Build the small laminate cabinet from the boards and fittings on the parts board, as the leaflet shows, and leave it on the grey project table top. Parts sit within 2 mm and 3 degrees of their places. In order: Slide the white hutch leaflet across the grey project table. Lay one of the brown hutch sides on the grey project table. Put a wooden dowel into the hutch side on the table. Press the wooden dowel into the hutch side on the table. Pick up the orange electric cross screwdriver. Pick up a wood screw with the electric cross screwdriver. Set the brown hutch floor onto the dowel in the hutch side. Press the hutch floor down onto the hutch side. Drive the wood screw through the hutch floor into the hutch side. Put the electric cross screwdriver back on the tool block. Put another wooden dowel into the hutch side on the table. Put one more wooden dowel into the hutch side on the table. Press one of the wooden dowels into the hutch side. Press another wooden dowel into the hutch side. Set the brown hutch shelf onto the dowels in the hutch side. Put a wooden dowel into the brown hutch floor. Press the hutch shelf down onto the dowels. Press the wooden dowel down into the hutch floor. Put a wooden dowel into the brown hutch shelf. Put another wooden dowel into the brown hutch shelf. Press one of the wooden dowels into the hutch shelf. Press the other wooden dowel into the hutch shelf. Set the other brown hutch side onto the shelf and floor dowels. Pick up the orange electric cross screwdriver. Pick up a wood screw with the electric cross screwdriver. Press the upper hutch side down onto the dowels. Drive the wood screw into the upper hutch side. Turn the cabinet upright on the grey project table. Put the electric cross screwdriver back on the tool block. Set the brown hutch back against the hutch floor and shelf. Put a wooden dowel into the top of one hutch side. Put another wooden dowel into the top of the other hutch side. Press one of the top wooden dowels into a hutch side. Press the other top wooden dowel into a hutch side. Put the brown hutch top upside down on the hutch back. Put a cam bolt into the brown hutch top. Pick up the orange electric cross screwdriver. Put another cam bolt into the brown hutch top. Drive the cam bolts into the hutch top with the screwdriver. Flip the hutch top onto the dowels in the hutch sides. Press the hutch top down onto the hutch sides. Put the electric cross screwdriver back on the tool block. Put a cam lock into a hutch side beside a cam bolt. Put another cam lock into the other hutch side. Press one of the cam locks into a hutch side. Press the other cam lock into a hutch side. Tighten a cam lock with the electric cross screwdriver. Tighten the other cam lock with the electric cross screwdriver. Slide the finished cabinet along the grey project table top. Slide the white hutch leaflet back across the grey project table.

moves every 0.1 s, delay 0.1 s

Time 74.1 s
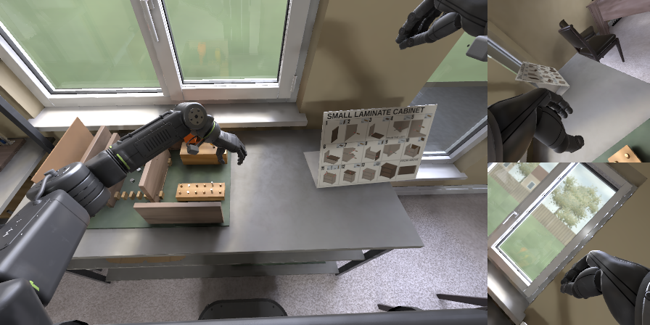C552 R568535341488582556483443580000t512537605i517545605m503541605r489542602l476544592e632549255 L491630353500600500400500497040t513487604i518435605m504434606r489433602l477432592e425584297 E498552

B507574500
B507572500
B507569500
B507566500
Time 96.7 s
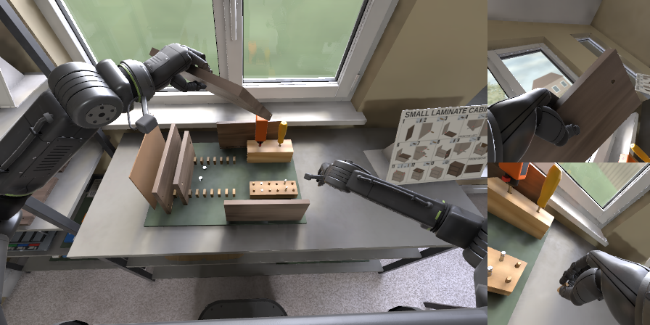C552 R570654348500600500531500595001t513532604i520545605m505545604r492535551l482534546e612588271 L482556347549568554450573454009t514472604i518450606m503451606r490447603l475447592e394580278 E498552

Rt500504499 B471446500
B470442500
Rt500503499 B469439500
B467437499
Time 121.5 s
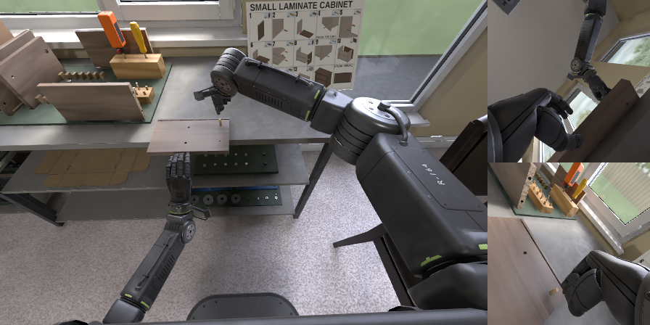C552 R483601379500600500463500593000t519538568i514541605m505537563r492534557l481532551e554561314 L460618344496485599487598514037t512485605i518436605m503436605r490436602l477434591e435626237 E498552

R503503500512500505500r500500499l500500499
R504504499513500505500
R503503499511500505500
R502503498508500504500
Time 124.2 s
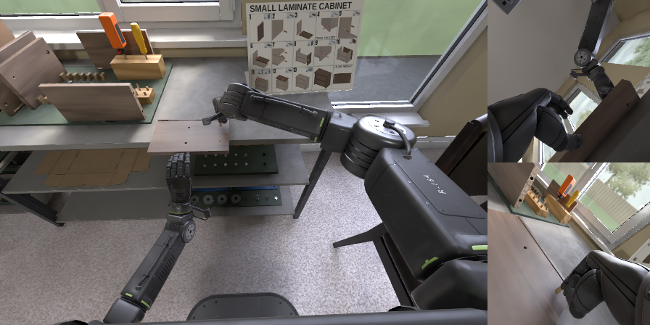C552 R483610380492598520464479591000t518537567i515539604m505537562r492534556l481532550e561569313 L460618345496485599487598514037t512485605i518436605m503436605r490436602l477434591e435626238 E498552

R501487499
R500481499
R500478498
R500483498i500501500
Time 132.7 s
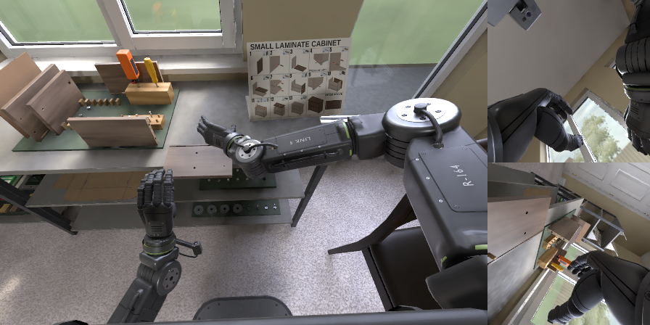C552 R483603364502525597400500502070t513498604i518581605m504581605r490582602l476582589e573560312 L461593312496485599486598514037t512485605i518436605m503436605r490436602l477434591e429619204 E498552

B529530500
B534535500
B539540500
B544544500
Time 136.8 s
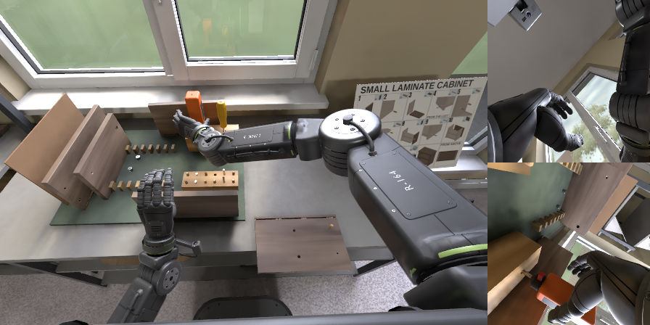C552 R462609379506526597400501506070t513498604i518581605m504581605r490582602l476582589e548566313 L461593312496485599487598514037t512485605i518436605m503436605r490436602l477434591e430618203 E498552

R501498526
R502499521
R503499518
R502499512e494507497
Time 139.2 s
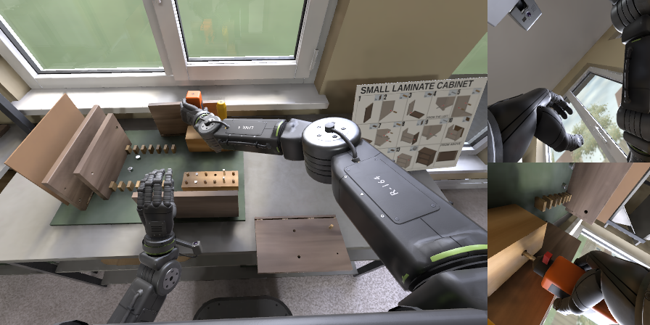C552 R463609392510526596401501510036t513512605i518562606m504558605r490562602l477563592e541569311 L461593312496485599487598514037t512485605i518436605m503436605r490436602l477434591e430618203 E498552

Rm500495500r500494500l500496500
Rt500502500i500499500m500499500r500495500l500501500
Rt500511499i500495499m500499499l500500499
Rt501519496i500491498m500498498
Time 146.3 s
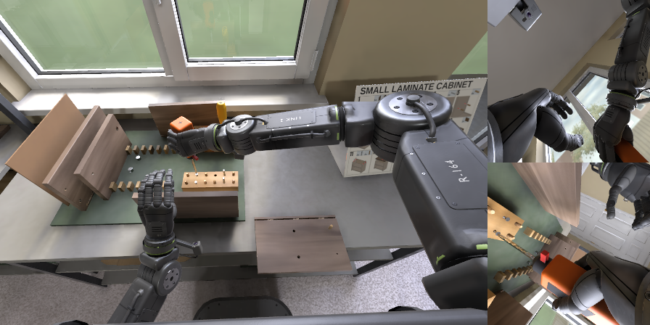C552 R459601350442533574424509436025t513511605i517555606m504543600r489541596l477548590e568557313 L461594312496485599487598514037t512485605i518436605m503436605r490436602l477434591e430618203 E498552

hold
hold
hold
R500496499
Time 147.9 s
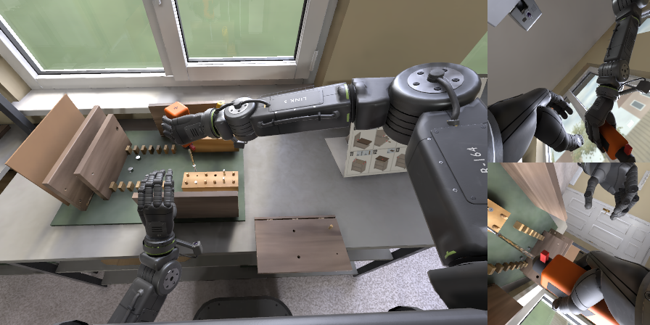C552 R459590350442533574424509436025t513511605i517555606m504543600r489541596l477548590e569546313 L461594312496485599487598514037t512485605i518436605m503436605r490436602l477434591e430618203 E498552

hold
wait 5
R517498499 L496485516497502502500t500502500i500498500m500498500r500498500l500498500
R533498500 L491471533495505505500
R546498501 L487460546492507507500
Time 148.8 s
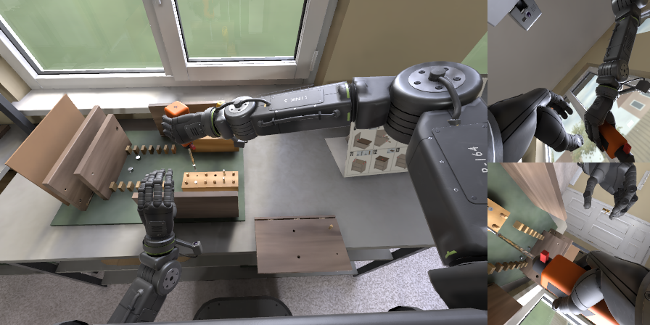C552 R460590350442533574424510436025t513511605i517555606m504543600r489541596l477548590e570546313 L461593313496486599486598513037t512486605i518436605m503436605r490436602l477434591e430619204 E498552

R550499501 L486456550491508508500
R551499501 L486455550491507508500
R548499500 L485454550491507508500
R535499500 L485454550492507508500
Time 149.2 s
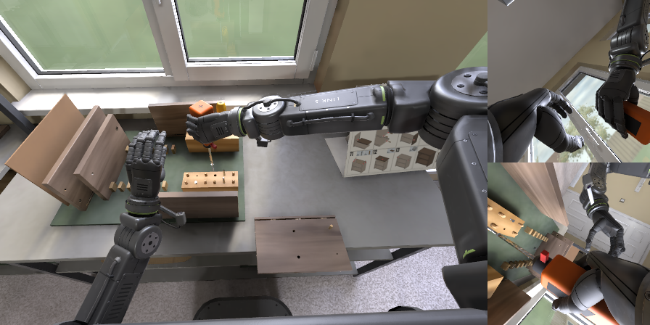C552 R475589350442533574424510436025t513511605i517555606m504543600r489541596l477548590e583546308 L457580329506495600479598506040t512487605i518434605m503434605r490434602l477432591e425622219 E498552

L484455551491507507500
L484456550491506507500
L485458548490506506500e481484570
L488463544488504505500e489482565
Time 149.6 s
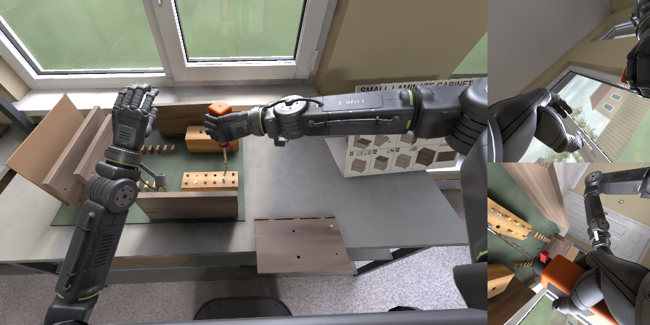C552 R484589351442533574424509436025t513511605i517555606m504543600r489541596l477548590e590546305 L452566347514506599471596498040t512487605i518434605m503434605r490434602l477432591e418621241 E498552

L491469540486502504500
L494476535484499502500
L497482531482497501500
L499488527480495499500
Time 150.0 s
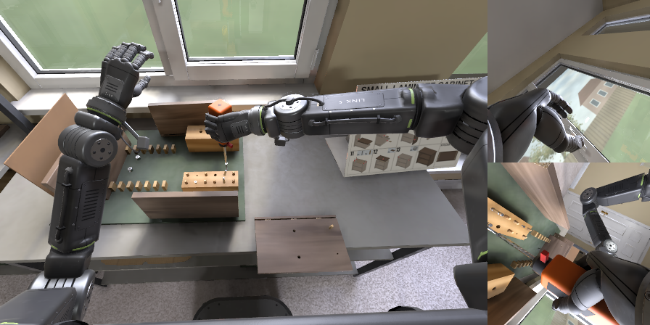C552 R484589350442533574424509436025t513511605i517555606m504543600r489541596l477548590e590546305 L449555361517521596466593485040t512487605i518434605m503434605r490434602l477432591e416614261 E498552

L501492525479493498500
L502495523478492498500
L503496523478491498500
L503497523477491498500
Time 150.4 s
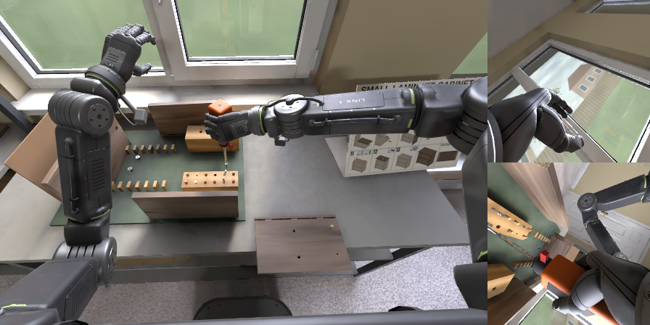C552 R484589350442533574424509436025t513511605i517555606m504543600r489541596l477548590e590546305 L449553370512543590469587463040t512487605i518434605m503434605r490434602l477432591e424610275 E498552

L503497523477491497500
L503497522477491497500e511469536
L503497522478491497500e504465534
L502497523478492498500e502462532
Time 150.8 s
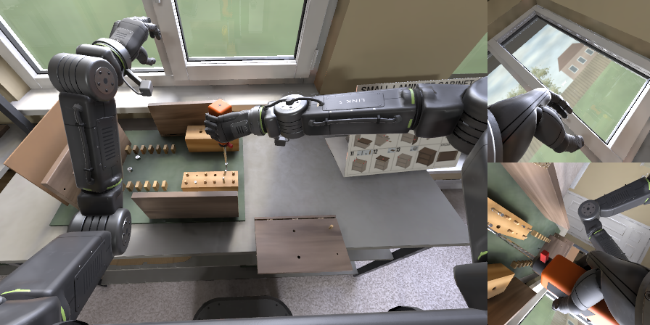C552 R484589350442533574424509436025t513511605i517555606m504543600r489541596l477548590e590546305 L449554378505564576476575439040t512487605i518434605m503434605r490434602l477432591e430602287 E498552

L502497523478492498500e500458530
L502497523478492498500e498454529
L503497523478492498500e490449526
L503497524478492498500e477438522
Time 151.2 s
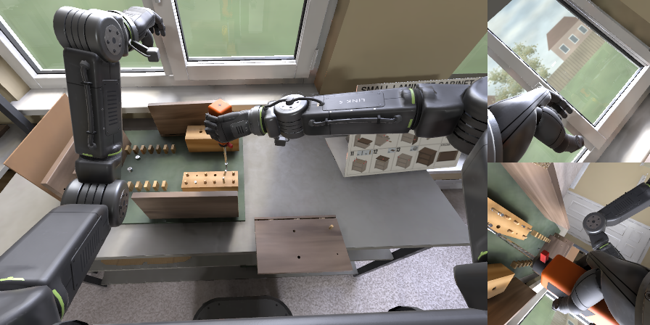C552 R484589350442533574424509436025t513511605i517555606m504543600r489541596l477548590e590545304 L450554385501581558484557420040t512487605i518434605m503434605r490434602l477432591e430589297 E498552

L501498524477491498500e473429518
L498499524477491497500e481426515
L497499523478490497500e498428515
L497500523479491497500e515435514
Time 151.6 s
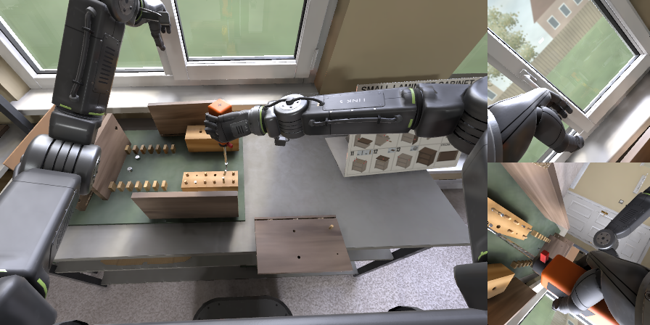C553 R484589350442533574424509436025t513511605i517555606m504543600r489541596l477548590e590545304 L452554393498594535493535406040t512487605i518434605m503434605r490434602l477432591e423568304 E498552

Re498500501 L498503521480491497500e530444513
L500510519483493498500e536456509
L501519515486494498500e536465508
L501532511489496499500e528481504
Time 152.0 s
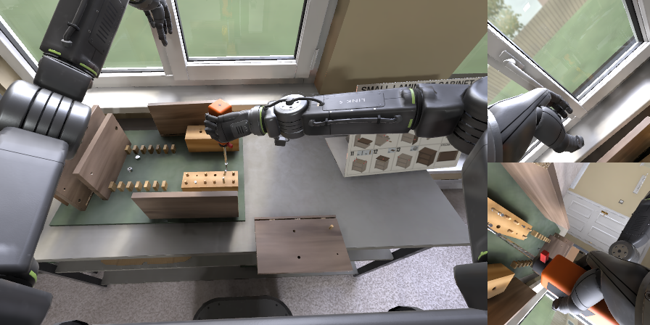C553 R484589350442533574424509436025t513511605i517555606m504543600r489541596l477548590e590545304 L451556400500599511503511401040t512487605i518434605m503434605r490434602l477432591e430549308 E498552

L499542507492496499500e518498502
L499553503e504519501
L499562500e495534501
L499566499e490538498
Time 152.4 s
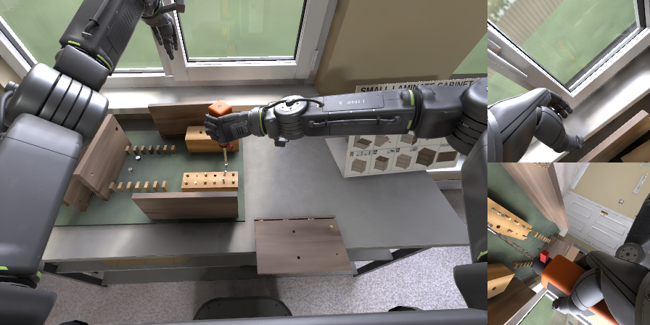C553 R484589350442533574424509436025t513511605i517555606m504543600r489541596l477548590e590546304 L451569403501600500507500400040t512487605i518434605m503434605r490434602l477432591e436547309 E498552

L499567498e493539497
L500561497e496534496
L500553497
L501540497
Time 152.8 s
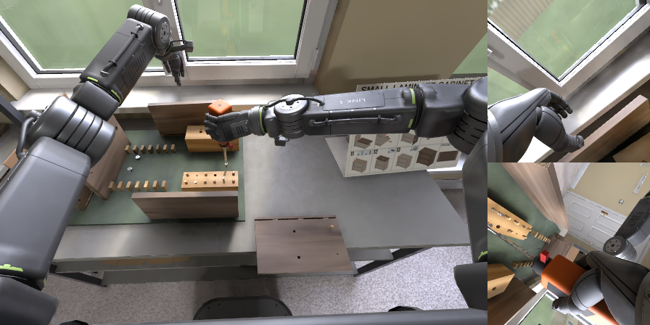C553 R484589350442533574424509436025t513511605i517555606m504543600r489541596l477548590e590545304 L451590404500600500508500400040t512487605i518434605m503434605r490434602l477432591e433559308 E498552

L500528498
L500516498
L500508498
hold
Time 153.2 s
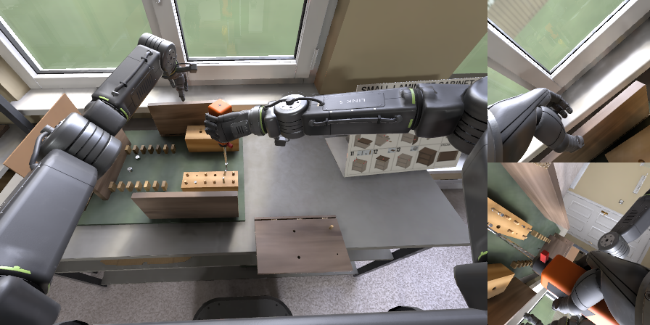C553 R484589350442533574424509436025t513511605i517555606m504543600r489541596l477548590e590545304 L451602403501600500508500400040t512487605i518434605m503434605r490434602l477432591e433565307 E498552

hold
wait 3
L500499497
L500498497
hold
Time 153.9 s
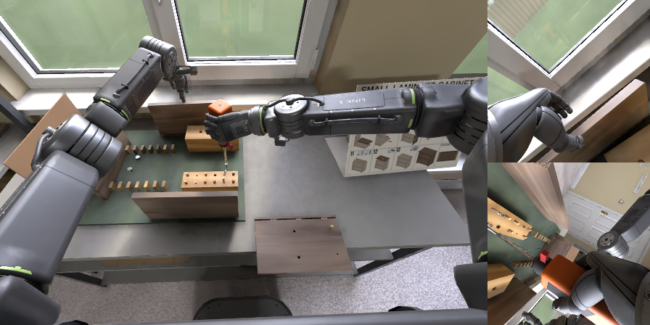C553 R484589350442533574424509436025t513511605i517555606m504543600r489541596l477548590e590545304 L451603403501600500508500400040t512487605i518434605m503434605r490434602l477432591e433565307 E498552

L500498497
hold
hold
hold
L500509497
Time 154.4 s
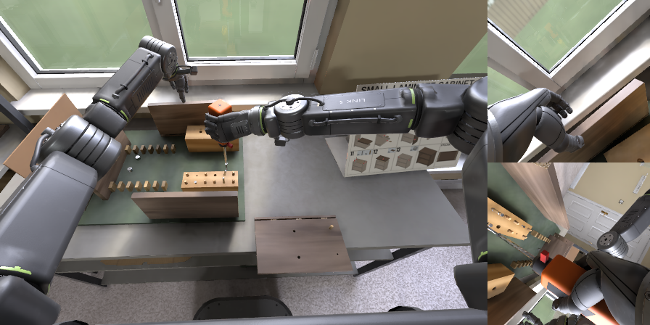C553 R484589350442533574424509436025t513511605i517555606m504543600r489541596l477548590e590545304 L451603403501600500508500400040t512487605i518434605m503434605r490434602l477432591e432566307 E498552

L501519497
L501528496
L501531497
L500531497
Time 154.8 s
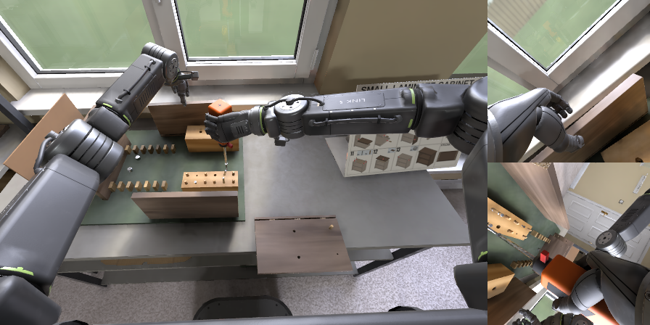C553 R484589350442533574424509436025t513511605i517555606m504543600r489541596l477548590e590545304 L451608403501600500508500400040t512487605i518434605m503434605r490434602l477432591e433568307 E498552

L500530497
L500527498500500501500
L500523498
L500518498
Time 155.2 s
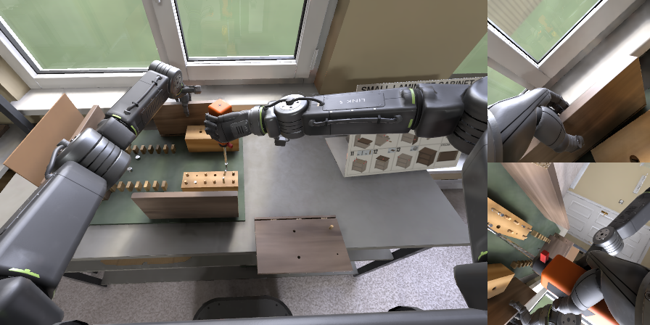C553 R484589350442533574424509436025t513511605i517555606m504543600r489541596l477548590e590545304 L452618403500600500507500400040t512487605i518434605m503434605r490434602l477432591e435572306 E498552

L500512497
L500506498
L500503497
hold
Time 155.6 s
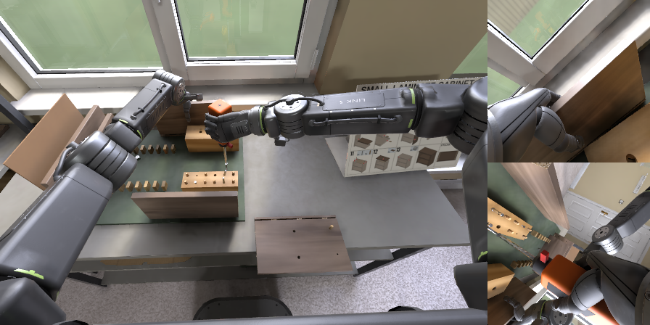C553 R484589350442533574424509436025t513511605i517555606m504543600r489541596l477548590e590545304 L452623403500600500507500400040t512487605i518434605m503434605r490434602l477432591e437573306 E498552

hold
hold
Lt500496500i500503500m500503500r500503500l500504500
Lt500494500i500505500m500505500r500505500l500506500
Li500505500r500505500l500506500
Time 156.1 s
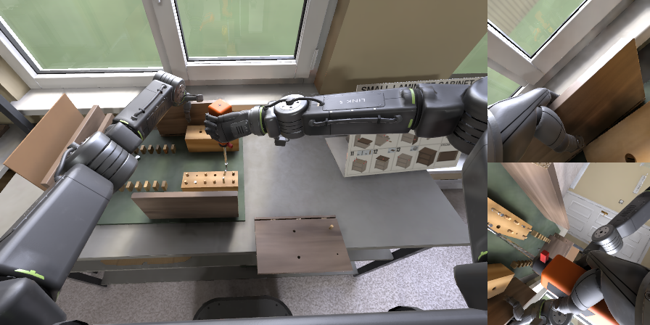C553 R484589350442533574424509436025t513511605i517555606m504543600r489541596l477548590e590545304 L452624403500600500507500400039t512486605i518435605m503435605r490435602l477433591e437574306 E498552

Lt500495500i500505500m500505500r500505500l500506500
Lt500495500i500505500m500505500r500505500l500506500
Lt500495500i500505500m500505500r500505500l500505500
Lt500495500i500505500m500505500r500505500l500505500
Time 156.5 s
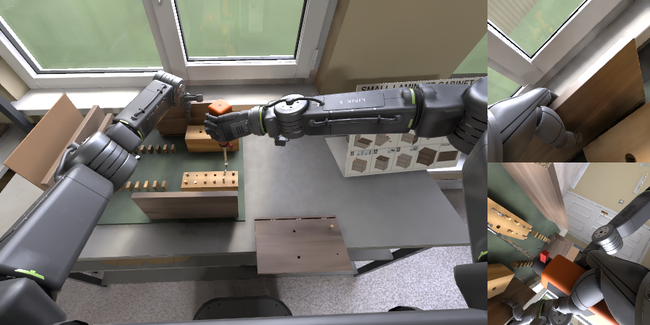C553 R484589350442533574424509436025t513511605i517555606m504543600r489541596l477548590e590545304 L452624403500600500508500400026t512480605i517442605m503441605r490442602l477441591e437574306 E498552

Lt500495500i500505500m500505500r500505500l500505500
Lt500495500i500505500m500505500r500505500l500505500
Lt500495500i500505500m500505500r500505500l500505500
Lt500499500m500505500r500503500l500505500
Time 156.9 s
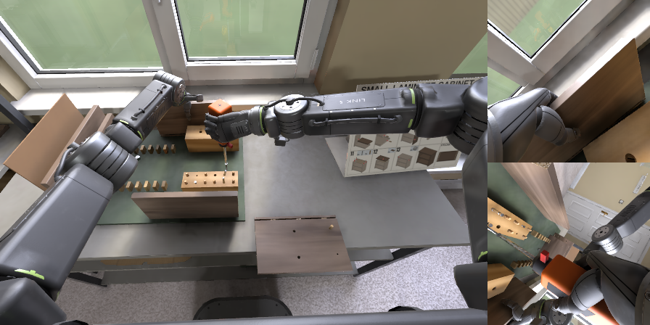C553 R484589350442533574424509436025t513511605i517555606m504543600r489541596l477548590e590545304 L452624403500600500508500400014t512474605i518447606m503447605r490448602l477448591e437574306 E498552

Lt501487496i500506498m500502499r500502499l500503500
Lt504466483i499515493m501506496r500504498l501501500
Lt508452466i499524487m501511493r501506497l501502500
Lt509451462i499527485m501514493r501507497l501504499
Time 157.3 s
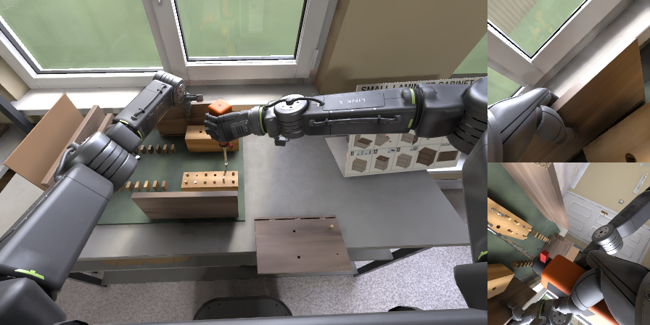C553 R484589350442533574424509436025t513511605i517555606m504543600r489541596l477548590e590545304 L452624403500600500507500400011t512473605i517450605m503449605r489450602l476450592e437574306 E498552

Li499528484m500515493
hold
Ll501504499
hold
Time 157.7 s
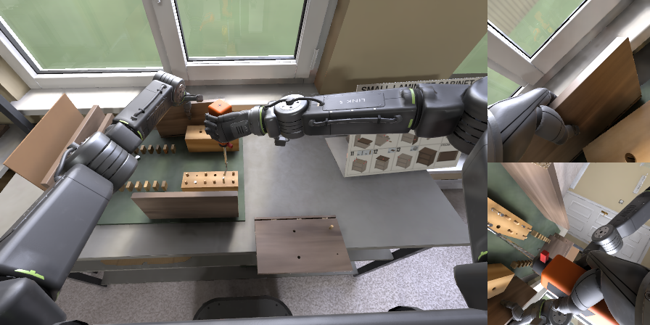C553 R484589350442533574424509436025t513511605i517555606m504543600r489541596l477548590e590545304 L452624403500600500507500400009t514471604i518450605m502450605r490450602l477451592e437574306 E498552

hold
Lr500494500l499493500
Lr500491500l500488499
Li498530483r501489499l502488499
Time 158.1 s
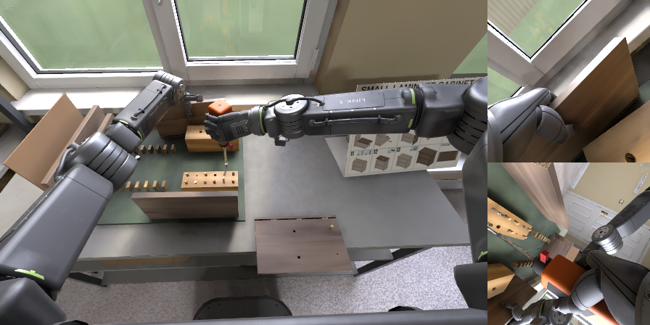C553 R484589350442533574424509436025t513511605i517555606m504543600r489541596l477548590e590545304 L452624403500600500507500400009t514471604i518449605m501450605r490450602l476451592e437574306 E498552

Lm503515492r501496500l500497500
Lt507454464r500503500l499504501
Lr500506501l498506501
hold
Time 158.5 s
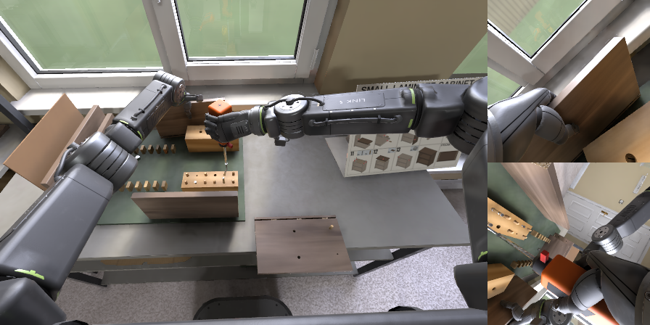C553 R484589350442533574424509436025t513511605i517555606m504543600r489541596l477548590e590545304 L452624403500600500507500400009t514470604i518448606m502449605r490442601l476443592e437574306 E498552

hold
hold
L500490498
L500481498
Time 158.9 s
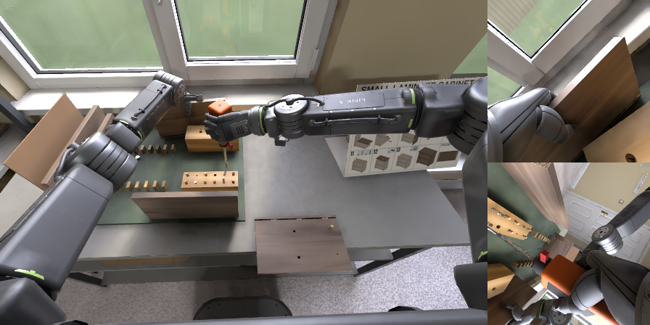C553 R484589350442533574424509436025t513511605i517555606m504543600r489541596l477548590e590545304 L452624403500600500508500400009t514470604i518448606m502449605r490447602l476446592e437574306 E498552

L500469498
L500461497
L500451497
L500446497
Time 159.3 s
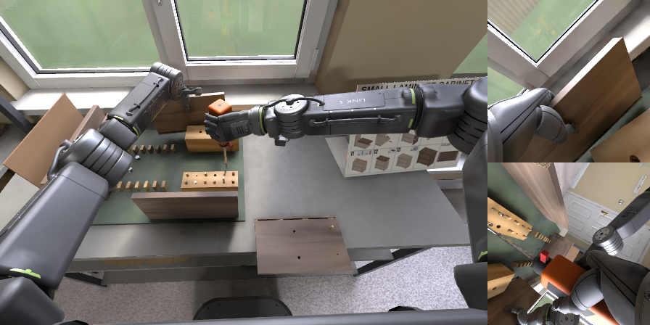C553 R484589350442533574424509436025t513511605i517555606m504543600r489541596l477548590e590545304 L452617403500600500508500400009t514470604i518448606m502448605r490447602l476446592e434572305 E498552

L500447498e497474505
L501453498
L501463498
L500473497
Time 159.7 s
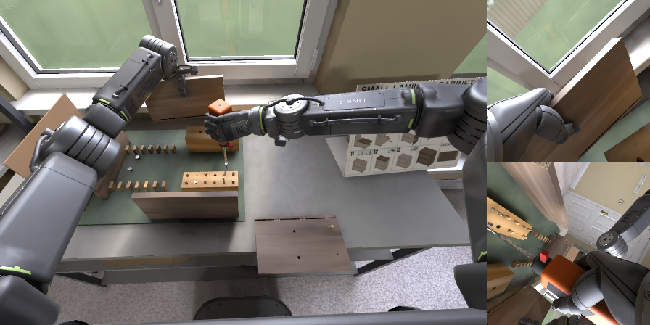C553 R484589350442533574424509436025t513511605i517555606m504543600r489541596l477548590e590545304 L452600403500600500508500400009t514470604i518448606m502448605r490447602l476446592e432565307 E498552

L500483497
L500490498
L500494498
hold
